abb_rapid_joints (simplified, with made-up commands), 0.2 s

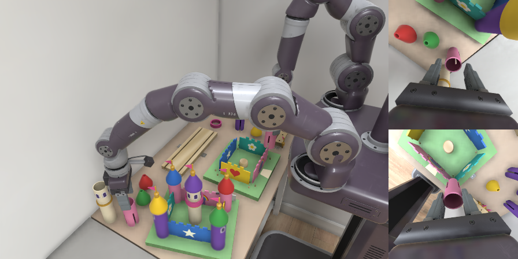R joints -21 6 36 133 0 4 146, 258 -112 169, 1 0 -100, 82 -57 1, 42. L joints 22 61 15 55 0 50 13, 550 391 118, -1 0 -100, -58 81 0, 55. Torso joints 743. Base. Camera 62 745 784, 44 -68 -59, -86 -52 -3
T_ROB_R: MoveAbsJ [-21.2,5.6,36.2,132.9,0.1,4.4,145.9], v10, fine, tool0;
T_ROB_R: g_MoveTo 41.8;
T_ROB_L: MoveAbsJ [22.4,60.5,14.5,55.3,-0.1,50.0,13.5], v10, fine, tool0;
T_ROB_L: g_MoveTo 55.1;
Set_torso [742.8];
Set_base [0.0,0.0,0.0];

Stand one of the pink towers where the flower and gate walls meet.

T_ROB_R: MoveAbsJ [-20.8,5.6,36.4,133.0,0.0,4.3,146.2], v10, fine, tool0;
T_ROB_R: g_MoveTo 40.0;
Set_base [0.1,0.0,0.0];
